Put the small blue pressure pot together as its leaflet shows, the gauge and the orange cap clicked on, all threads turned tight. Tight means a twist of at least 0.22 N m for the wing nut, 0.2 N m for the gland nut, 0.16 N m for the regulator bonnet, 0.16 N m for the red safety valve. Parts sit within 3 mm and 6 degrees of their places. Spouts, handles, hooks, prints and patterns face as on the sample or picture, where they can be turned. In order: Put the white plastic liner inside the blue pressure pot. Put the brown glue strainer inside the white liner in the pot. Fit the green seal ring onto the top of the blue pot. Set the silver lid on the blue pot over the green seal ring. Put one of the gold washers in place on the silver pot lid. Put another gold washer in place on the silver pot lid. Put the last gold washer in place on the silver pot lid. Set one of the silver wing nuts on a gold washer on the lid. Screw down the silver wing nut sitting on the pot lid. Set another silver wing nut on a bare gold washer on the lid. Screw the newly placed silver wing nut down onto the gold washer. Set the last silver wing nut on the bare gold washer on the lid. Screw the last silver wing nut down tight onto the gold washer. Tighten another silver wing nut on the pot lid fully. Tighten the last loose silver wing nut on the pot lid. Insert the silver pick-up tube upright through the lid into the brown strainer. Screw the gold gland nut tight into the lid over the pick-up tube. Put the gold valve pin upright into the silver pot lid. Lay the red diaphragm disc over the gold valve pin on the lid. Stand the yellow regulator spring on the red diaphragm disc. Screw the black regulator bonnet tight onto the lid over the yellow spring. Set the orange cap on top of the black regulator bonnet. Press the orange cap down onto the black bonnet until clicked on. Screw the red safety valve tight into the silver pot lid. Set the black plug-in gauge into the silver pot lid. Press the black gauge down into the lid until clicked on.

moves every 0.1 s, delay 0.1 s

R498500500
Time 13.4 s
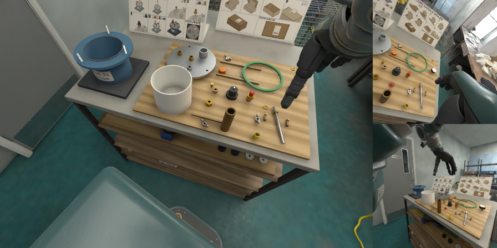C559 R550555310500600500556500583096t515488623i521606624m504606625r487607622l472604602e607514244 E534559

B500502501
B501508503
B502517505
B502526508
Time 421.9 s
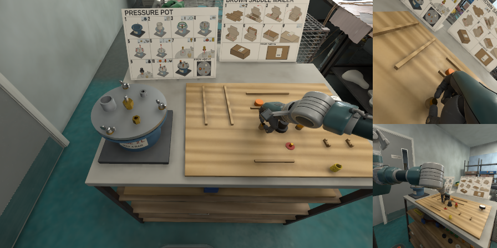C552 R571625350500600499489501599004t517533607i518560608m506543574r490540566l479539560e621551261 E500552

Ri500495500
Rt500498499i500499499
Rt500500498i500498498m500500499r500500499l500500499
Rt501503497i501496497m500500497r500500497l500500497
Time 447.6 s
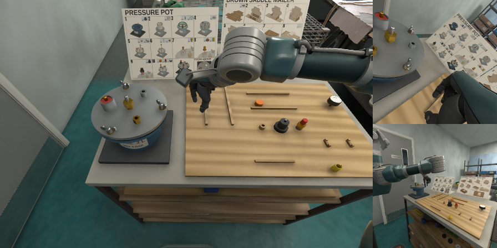C552 R511587340499600497460502592017t515525624i515570625m507543574r490540566l479539559e602535292 E500552

R552512490500515499500e530511461
R552512490500515499500e527510459
R552511489500515499500
R551511487500515499500
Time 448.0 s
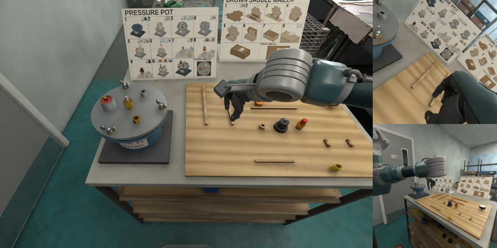C552 R538593336499600499485501599017t515525624i515570625m507543574r490540566l479539559e618542270 E500552

R551511485500515499500
R551511484500514499500
R551511483500514499500
R550511482500515499500
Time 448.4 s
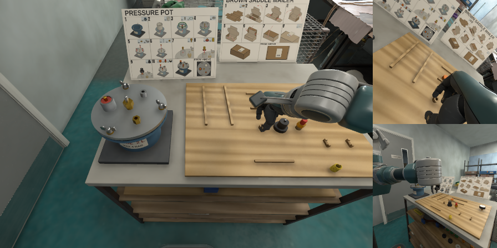C552 R558597331499600499504501600017t515525624i515570625m507543574r490540566l479539559e623547254 E500552

R549511481500514499500
R549511480500514499500
R550510479501514499500e498512450
R550510479501514499500e495513453
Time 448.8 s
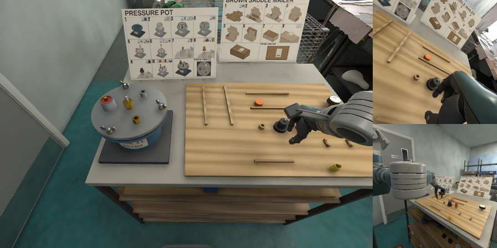C552 R580602323500600500526501597017t515525624i515570625m507543574r490540566l479539559e626552233 E500552

R549510479500514499500
R549510479500514499500
R548511480500514499500
R543513482500513499500
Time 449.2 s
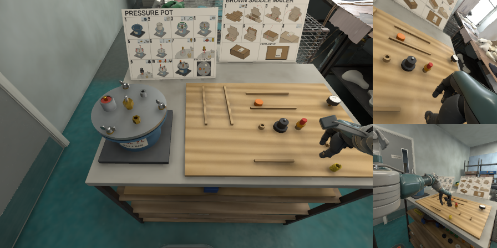C552 R602607315500600500546500589017t515525624i515570625m507543574r490540566l479539559e623556215 E500552

R534515486500510499500e494505481
R519516492500506499500
R505514497
R499508500
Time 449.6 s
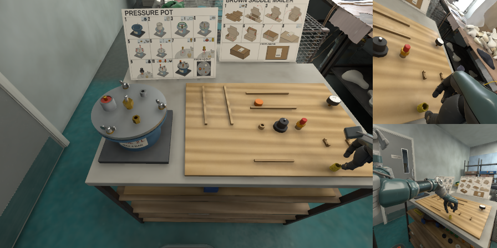C552 R617613309501600500558499581017t515525624i515570625m507543574r490540566l479539559e621557207 E500552

hold
R499500500
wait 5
R498499500
hold
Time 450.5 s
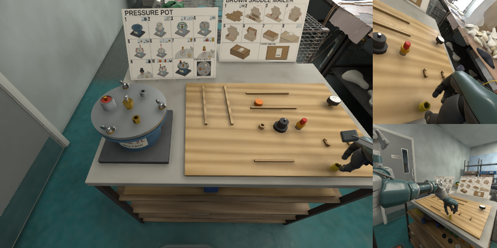C552 R617616309501600500559499581017t515525624i515570625m507543574r490540566l479539559e621557207 E500552

hold
R499500500
hold
R499503500
R499510500500500501500
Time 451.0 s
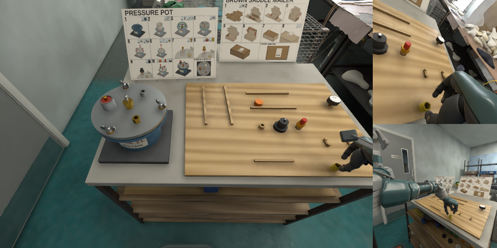C552 R617616309501600500559499581017t515525624i515570625m507543574r490540566l479539559e621557207 E500552

R499514500
R498513500
R498509499
hold
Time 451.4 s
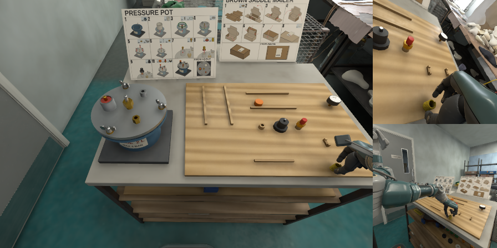C552 R617621309500600500559500581017t515525624i515570625m507543574r490540566l479539559e621556208 E500552

hold
R499500500
hold
Rt500504500i500495500
hold
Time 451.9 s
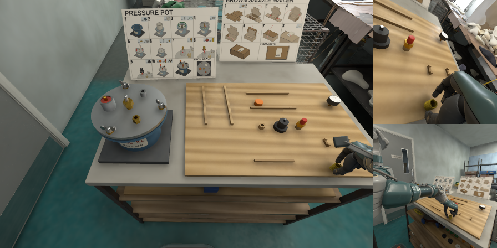C552 R617622309500600500559500581017t515525624i515570625m507543574r490540566l479539559e621556208 E500552

Rt500504500i500494500
Rt500504500i500494500
Rt500504500i501494500
Rt500504500i501494500
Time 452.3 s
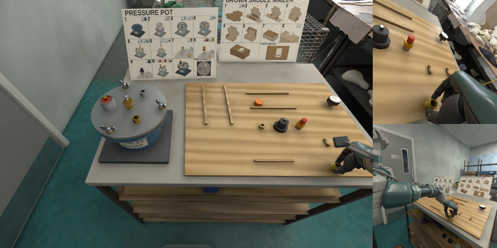C552 R617622309500600500559500581008t515530624i515563626m507543574r490540566l479539559e621556208 E500552

Rt500501499i500497499
Rt501506498i501494497m500500499r500500499l500500499
Rt501509498i501492497m500500497r500500497l501500497
Rt501509498
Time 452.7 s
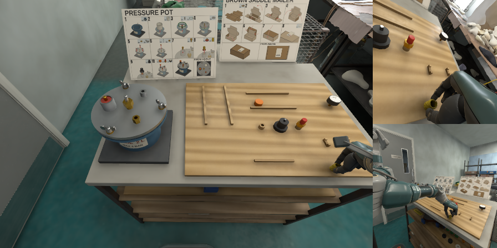C552 R617622309500600500559500581007t515530624i516560625m507543574r490540565l479539559e621556208 E500552

Rm500500497r500500497
Rm500500497r500500497l501500498
Rm500500497l500500498
Rm500500497r500500497l500500498
